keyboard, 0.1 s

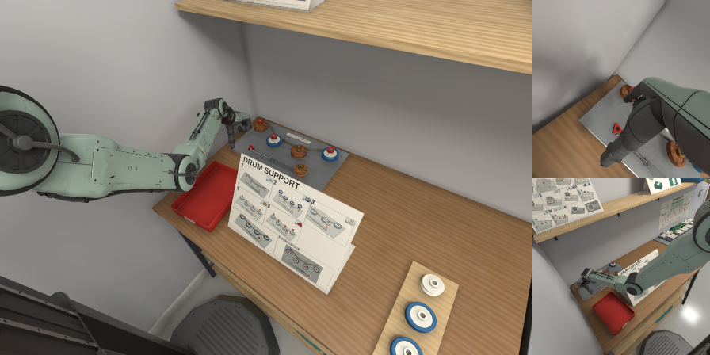R -200 760 910, 0 100 0, 44 0 90, 82, tips 20 -12 148, 20 125 149, 8 52 92, -13 49 79. Base. Camera 855, -8 76 65, 99 10 0

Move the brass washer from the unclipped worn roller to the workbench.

> d3 s1 x6 thumb 0 7 1 index -1 -4 1
